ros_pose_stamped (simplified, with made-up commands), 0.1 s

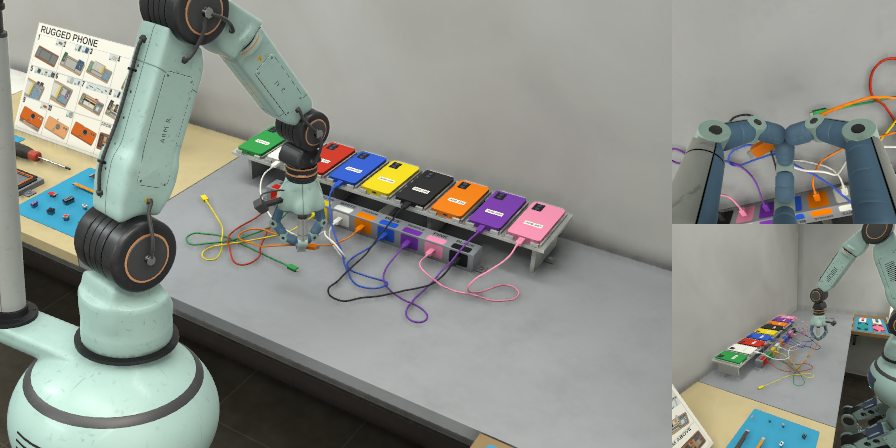R 326 -94 94, -6 2 -100, 81 59 -4, 1, tips 0 -8 133, 9 5 130, -7 5 133. Base. Camera -874 -842 1019, 74 41 -53, 48 -87 0
pose: {position: {x: 0.3257, y: -0.0940, z: 0.0944}, orientation: {x: -0.452, y: -0.891, z: 0.006, w: 0.030}}
gripper: {position: 0.0015}
thumb: {thumb_x: 0.0000, thumb_y: -0.0075, thumb_z: 0.1327}
index: {index_x: 0.0088, index_y: 0.0048, index_z: 0.1299}
middle: {middle_x: -0.0070, middle_y: 0.0051, middle_z: 0.1330}
base: {forward: 0.0000, left: 0.0000, turn_left: 0.000}

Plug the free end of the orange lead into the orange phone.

pose: {position: {x: 0.3579, y: -0.1481, z: 0.1064}, orientation: {x: -0.315, y: -0.948, z: 0.008, w: 0.038}}
gripper: {position: 0.0000}
thumb: {thumb_x: 0.0000, thumb_y: -0.0040, thumb_z: 0.1303}
index: {index_x: 0.0093, index_y: 0.0053, index_z: 0.1298}
middle: {middle_x: -0.0011, middle_y: 0.0010, middle_z: 0.1289}
base: {forward: 0.0001, left: -0.0001, turn_left: 0.000}
